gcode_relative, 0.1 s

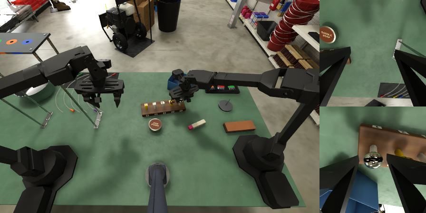R 362 -147 829, 18 5 -98, -34 94 -2, 42. L 227 177 997, -5 4 -100, 1 100 4, 66. Camera -88 -4 1418, 57 -3 -82, -6 -100 0

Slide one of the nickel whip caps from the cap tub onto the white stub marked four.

T1 G91 G1 X1.2 Y0.1 Z13.5 A0.1 B-0.2 C0.0 S41.4
